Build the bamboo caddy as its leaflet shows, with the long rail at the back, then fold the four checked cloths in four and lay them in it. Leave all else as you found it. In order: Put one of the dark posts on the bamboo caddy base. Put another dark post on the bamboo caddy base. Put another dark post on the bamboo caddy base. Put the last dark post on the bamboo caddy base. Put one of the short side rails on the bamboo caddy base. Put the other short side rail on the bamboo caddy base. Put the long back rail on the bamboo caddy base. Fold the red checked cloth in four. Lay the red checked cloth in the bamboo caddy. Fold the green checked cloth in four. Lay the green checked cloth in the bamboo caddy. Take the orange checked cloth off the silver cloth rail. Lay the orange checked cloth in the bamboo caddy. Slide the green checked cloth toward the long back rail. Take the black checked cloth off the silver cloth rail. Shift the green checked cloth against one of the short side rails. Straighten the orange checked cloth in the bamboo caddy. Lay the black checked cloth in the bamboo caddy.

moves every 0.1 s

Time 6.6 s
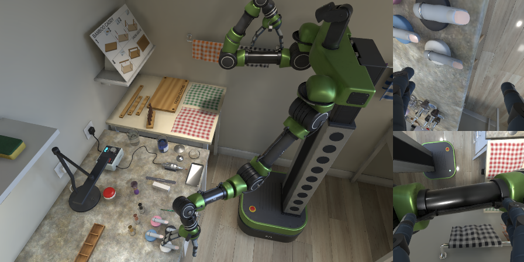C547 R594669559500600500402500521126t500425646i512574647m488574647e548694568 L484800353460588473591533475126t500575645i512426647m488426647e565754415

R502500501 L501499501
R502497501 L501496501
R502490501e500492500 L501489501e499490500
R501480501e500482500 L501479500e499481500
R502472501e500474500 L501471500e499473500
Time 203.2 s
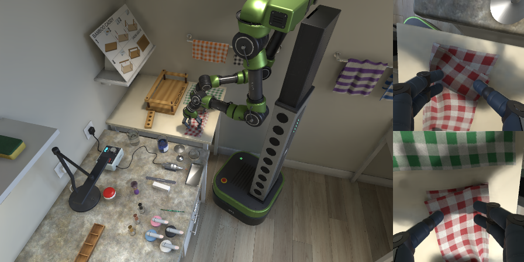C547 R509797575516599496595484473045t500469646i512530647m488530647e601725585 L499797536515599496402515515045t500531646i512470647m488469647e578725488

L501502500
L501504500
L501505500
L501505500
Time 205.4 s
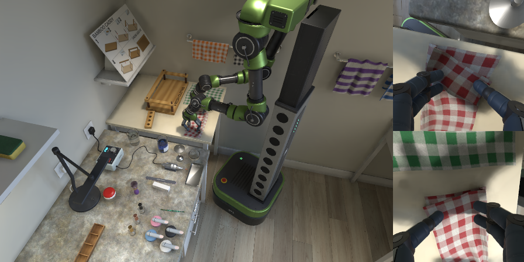C547 R509797575516599496595484473045t500469646i512530647m488530647e601725585 L498800534515599496402515515045t500531645i512470647m488469647e579725489

L497500492
L498500494
L499500495
hold
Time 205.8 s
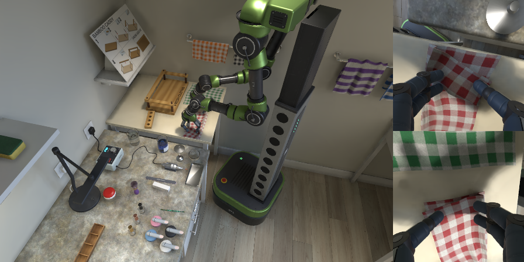C547 R509797575516599496595484473045t500469646i512530647m488530647e601725585 L497800532515599496402515515045t500531645i512470647m488469647e580725490

hold
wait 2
R499501496
R497503492
R496504489
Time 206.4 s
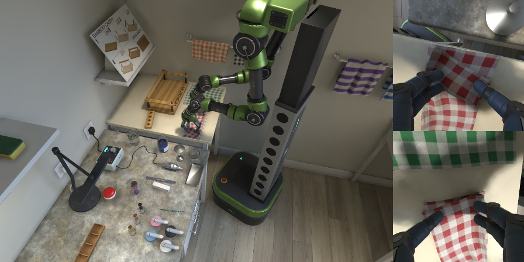C547 R509798574516599496595484473045t500469646i512530647m488530647e601725585 L497800532515599496402515515045t500531645i512470647m488469647e580725490

R496504488
R497503491
hold
hold
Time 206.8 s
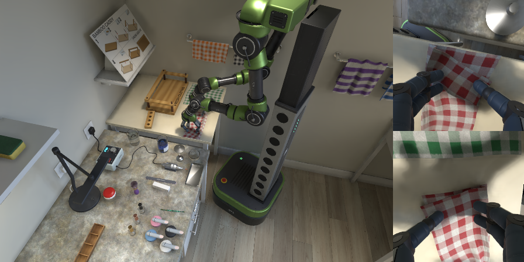C547 R507799571516599496595484473045t500469646i512530647m488530647e599724584 L497800532515599496402515515045t500531645i512470647m488469647e580725490

R500499499
hold
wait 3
R501501500
R501502500
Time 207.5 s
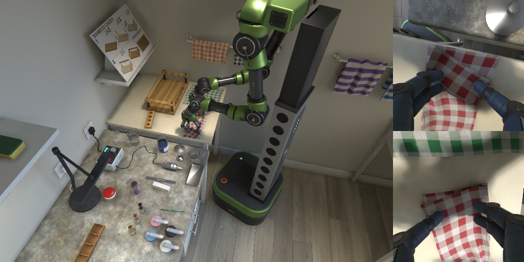C547 R507799571516599496595484473045t500469646i512530647m488530647e598724584 L497800532515599496402515515045t500531645i512470647m488469647e580725490

R501503500
R501503500
R501503500
R501503500
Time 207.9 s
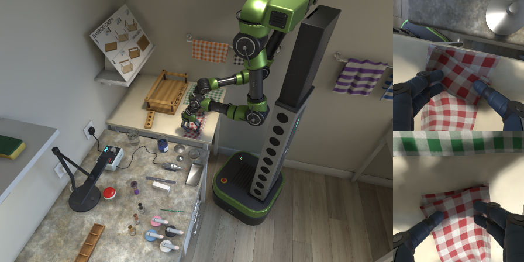C547 R507800571515599496595484473044t500469646i512530647m488530647e598724584 L497800532515599496402515515045t500531645i512470647m488469647e580725490

R501503500
R502503500
hold
Lt500500501
Rt500498500
hold
L501500500
Rt500498501
Lt500501500
R502502501
R503502503t500497501 L500500499
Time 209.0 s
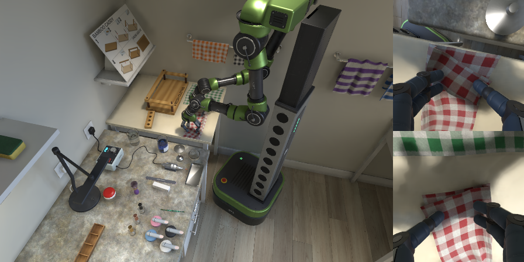C547 R507800571515599496595485473044t500470645i512530647m488530647e598724584 L497800532515599496402515515044t500531646i512470647m488469647e580725490

R503502505
R504502507 L499500498
R504503508 Lt500501500
R505503509t500497501 L499500498t500501499
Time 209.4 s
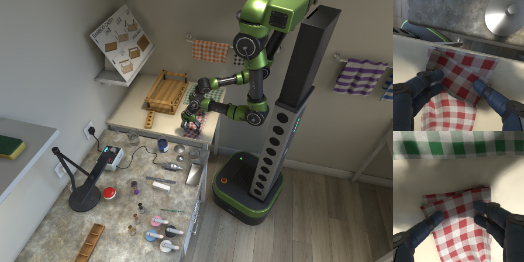C547 R507800572515599496595485473044t500469645i512530647m488530647e599724584 L496800531515599496402515515044t500531646i512470647m488469647e580725490

R505503510
R506503510 L499500498
R505503510t500497501
R505503509 L500500498
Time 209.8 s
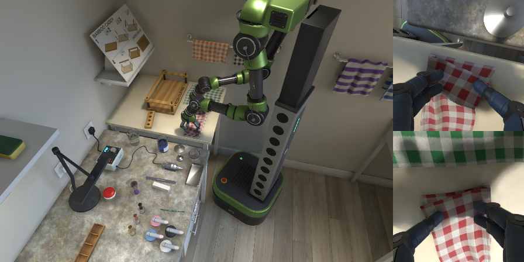C547 R508800575515599496595485473045t500469646i512530647m488530647e600724585 L496800531515599496402515515045t500532645i512470647m488469647e579725490

R505503509 L500500498
R505503508 Lt500500501
L500499499
hold
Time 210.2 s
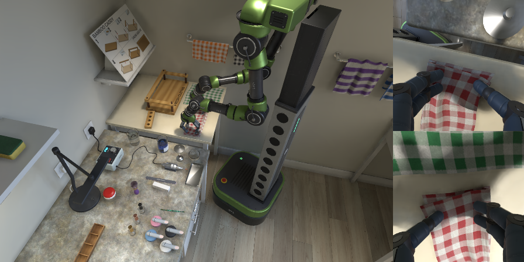C547 R508800577514599496595485473045t500469646i512530647m488530647e601725586 L496800530515599496402515515045t500531645i512470647m488469647e580725491

hold
hold
L500500499
L500501497
L500501496
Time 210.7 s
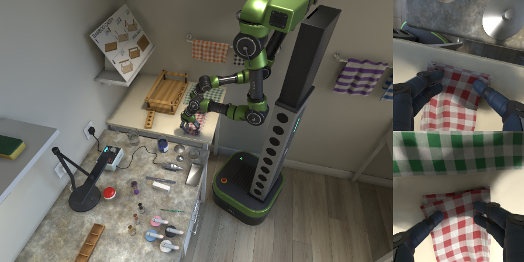C547 R508800577514599496595485473045t500469646i512530647m488530647e601725586 L495800530515599496402515515044t500531646i512470647m488469647e580725491

L500501495t500501500
Rt500498500 L500500495
L500500495
R503500501 L500498496
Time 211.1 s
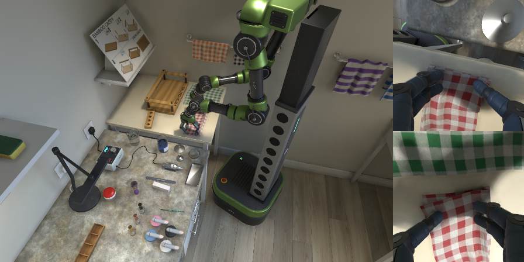C547 R508800577515599496595485473045t500469645i512530647m488530647e601725586 L495800528515599496402515515045t500531645i512470647m488469647e580725491

R503497501 L500495497
R502491501 L500489498
R502486500500501500500 L500482497
R501480499501506503500t500501500 L499474493501500504500
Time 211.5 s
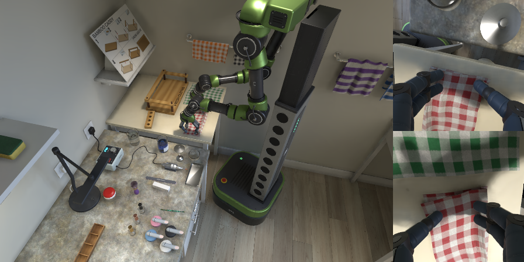C547 R509798578515599496595484473047t500467646i512530647m488530647e601725586 L495797527515599496402515515045t500532646i512470647m488469647e581725491

R501478497502512505500 L499467486501499507500
R501478495504517507500 L499466481501496509500
R500480493504519508500t500501500 L500474483501495507500
R500485495503515506500 L500484489
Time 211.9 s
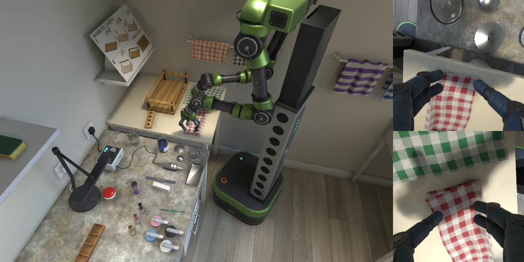C547 R509791576508600498590492457045t500468646i512530647m488530647e604726585 L494788522507600498401507512045t500532646i512470647m488469647e587723490

hold
hold
hold
hold
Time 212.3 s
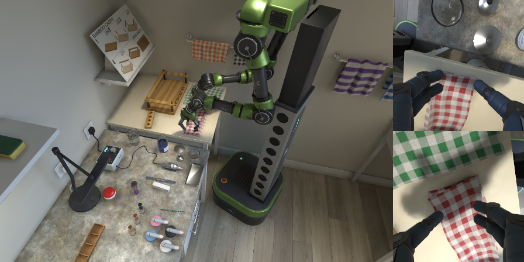C547 R508790576506600498587494452045t500468646i512530647m488530647e605726585 L494787522506600498401506511045t500532646i512470647m488469647e588723490

hold
hold
hold
Rt500498501i500502501m500502501 L501500500
Rt500488503i500512503m500512503
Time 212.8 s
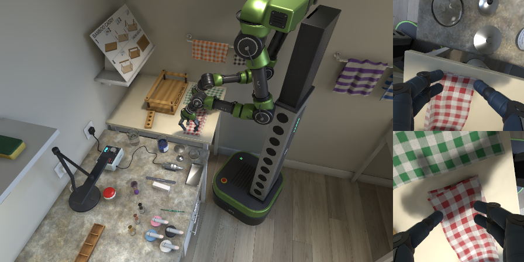C547 R508790576506600498587494452048t500467646i512532647m488532647e605726585 L494787522506600498401507511045t500532646i512470647m488469647e588723490

Rt500474503i500528503m500528503
Rt500465500i500533500m500533500
Rt500469497i500530497m500530497
Ri500519496m500519496
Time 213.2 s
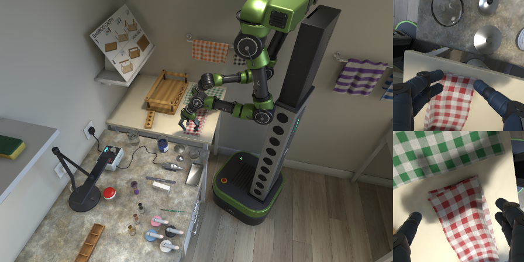C547 R508790576506600498587494452115t500433648i512564649m488565649e605726585 L494787522506600498401507511045t500532646i512470647m488469647e588723490

hold
hold
hold
R501499498500503500500t500502501i500498501m500498501 L498496500
R501499497501506500500t500507502i500494502m500494502 L493493501500499501500
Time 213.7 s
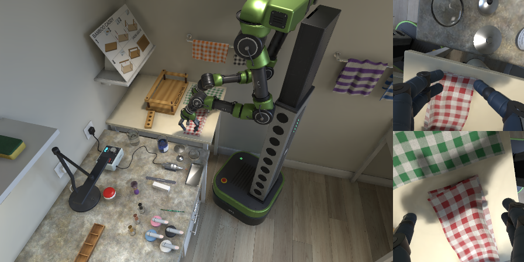C547 R508790576506600498587494451126t500426646i512573647m488573647e605726585 L493786522506600498401507511045t500532646i512470647m488469647e588723490

R500498495501509501500t500503501i500498501m500498501 L487488502501498502500
R500498494501512501500t500508502i500493502m500494502 L482485502501497503500
R499497493501514501500t500499498i500499499m500500499 L479482502501497503500
R499497493501515501500t500500498i500498499m500499499 L478481502500497503500
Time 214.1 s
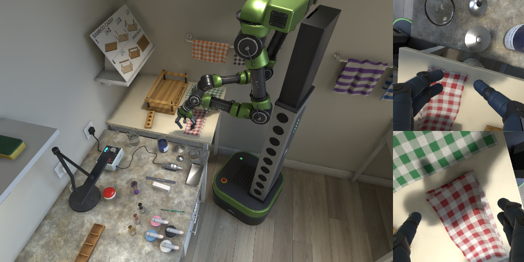C547 R508790574505600499581495442118t500433648i512567648m488568648e604725584 L489783522504600499400504508045t500532646i512470647m488469647e585724492

R499496492501515501500t500499498i500499498m500500498 L478481501500497503500
R500497493501516501500t500503499i500498499m500498499 L477481499500496503500
R500497493501516501500t500504499i500496499m500497499 L478482495500495502500
R500497493501516502500t500504500i500495500m500496500 L478483492501493502500
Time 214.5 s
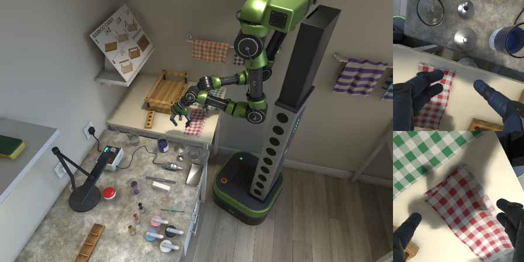C547 R508789572503600499569497428113t500435645i512564647m488566647e601725583 L480777522501600500400501504045t500532646i512470647m488469647e580726494

R500496492501515502500t500505500i500495500m500496500 L479485488500492501500
R500497493501515501500t500505500i500495500m500495500 L480486485500490501500
R500497492501515501500t500505500i500495500m500495500 L481487482500490501500
R499497493501515501500t500505500i500495500m500495500 L482488481500489501500
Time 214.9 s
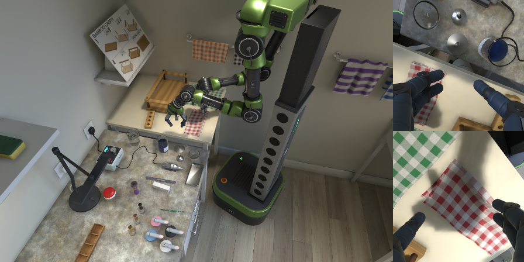C547 R507788569502600500556499417101t500440646i512558646m488560647e599724581 L474772517500600500400500494045t500532646i512470647m488469647e575727497

R499497492500515501500t500505500i500495500m500495500 L482488481500489500500
R500497493500516501500t500505500i500495500m500495500 L483488480500489500500
R500497493501516501500t500505500i500495500m500495500 L483489480500490500500
R500498492501516501500t500505500i500495500m500495500 L483489480499490500500
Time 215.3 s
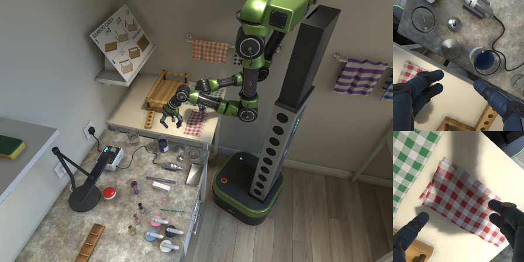C547 R506787567501600500542500409090t500447646i512552646m488554647e595723579 L468769511501600501402501482045t500532646i512470647m488469647e570728499

R500499492501515501500t500505500i500495500m500495500 L483489480499489500500
R499500491500515500500t500505500i500495500m500495500 L483488481499489500500
R499500491500515500500t500505500i500496500m500495500 L484489482500490500500
R499501491500516500500t500505500i500495500m500495500 L486490484500491501500
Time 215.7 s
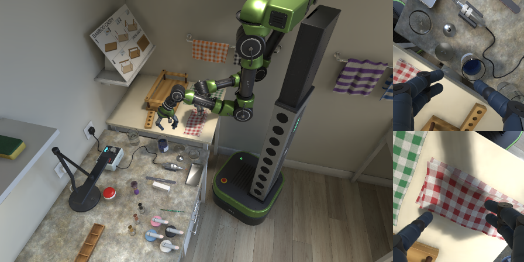C547 R506787565500600500528500404079t500452646i512547646m488549647e592721577 L463766506501600500404501473045t500532646i512470647m488469647e564728501

R499502491500516500500t500505500i500496500m500495500 L489492486500493500500
R499502491500516500500t500505500i500495500m500495500 L492493489500494501500
R499503491500515500500t500504500i500495500m500495500 L495495493
R499502491500515500500t500505500i500495500m500495500
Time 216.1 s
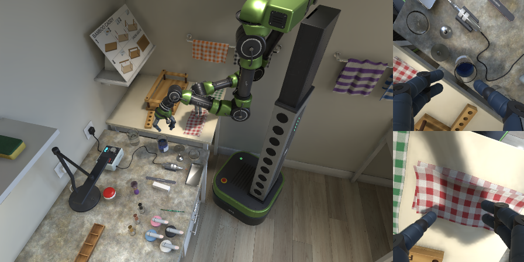C547 R505788561500600500510500400067t500458646i512541646m488542647e587719574 L459764502500600500406500466045t500532646i512470647m488469647e560728501

R499503491500516500500t500504500i500495500m500495500
R499502490500516500500t500505500i500495500m500495500
R499503490500516500500t500504500i500496500m500495500
R499502490500516500500t500505500i500495500m500495500
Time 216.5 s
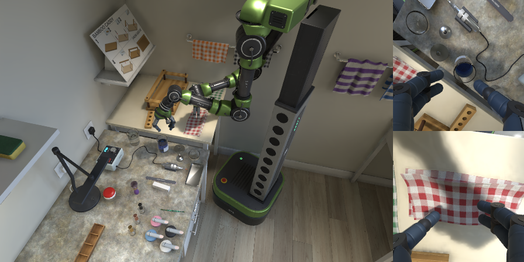C547 R505789559500600500495500400057t500463646i512536646m488537647e582716572 L459764502500600500406500465045t500532646i512470647m488469647e560728501

R499503491500515500500t500504500i500495500m500495500
R499503491500515500500t500505500i500495500m500495500
R500505493500512500500t500505500i500495500m500495500
R500507495500509500500i500497500m500497500
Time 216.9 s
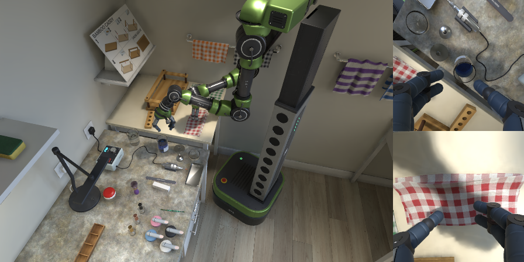C547 R504791556500600500478500403045t500469646i512530647m488531647e578713570 L459764502500600500406500465045t500532646i512470647m488469647e560728501

R501510497500506500500t500513497i500490498m500490498
R501512498t500505500i500495500m500495500
R502513499m500496500
R501513499t500503500i500497500m500497500
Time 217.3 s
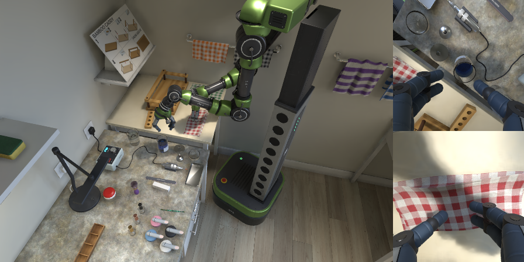C547 R504795555501600500474501404033t500475645i512525646m488525646e575711568 L459764502500600500406500465045t500532646i512470647m488469647e560728501

R501510500t500511497i500492498m500492498
R501508500t500501500i500499500m500499500
Rt500496501m500501501
hold
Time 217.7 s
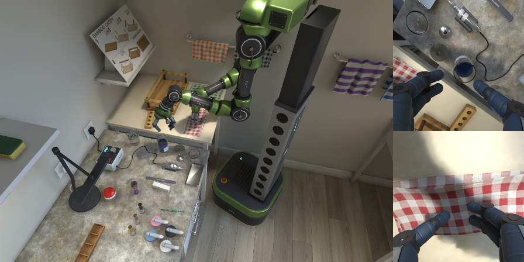C547 R504797555501600500474501403026t500479645i512522646m488522646e573709568 L459764502500600500406500465045t500532646i512470647m488469647e560728501

Rm500501501
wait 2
R502502500499500501500
R503507500498500501500
R503511500497500501500
